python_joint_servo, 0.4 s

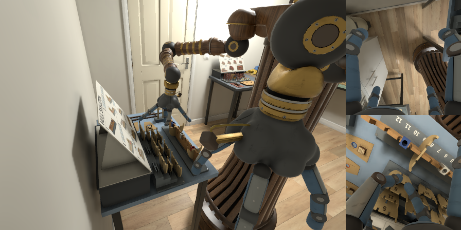R joints 59 83 -106 133 68 -84 -1, 512 -223 138, 9 -4 -99, 21 98 -2, 12, tips 0 -16 179, 144 0 160, 0 16 179, -146 0 157. L joints 73 94 -81 115 98 -96 170, 581 410 358, 0 0 -100, 60 -80 0, 195, tips 0 110 179, 110 0 179, 0 -110 179, -110 0 179. Torso joints 392. Base. Camera 812 544 645, -36 -80 -49, -92 39 4
right.servo_j([1.025, 1.447, -1.858, 2.316, 1.179, -1.464, -0.019])
right.gripper.move(0.012)
right.move_thumb(0.000, -0.016, 0.179)
right.move_index(0.144, 0.000, 0.160)
right.move_middle(0.000, 0.016, 0.179)
right.move_ring(-0.146, 0.000, 0.157)
left.servo_j([1.282, 1.643, -1.406, 2.014, 1.702, -1.684, 2.963])
left.gripper.move(0.195)
left.move_thumb(0.000, 0.110, 0.179)
left.move_index(0.110, 0.000, 0.179)
left.move_middle(0.000, -0.110, 0.179)
left.move_ring(-0.110, 0.000, 0.179)
torso.move(0.392)
base.move(0.000, 0.000, 0.000)

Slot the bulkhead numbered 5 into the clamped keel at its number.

right.servo_j([0.993, 1.421, -1.807, 2.253, 1.169, -1.530, 0.239])
right.move_index(0.147, 0.000, 0.157)
right.move_ring(-0.145, 0.000, 0.158)
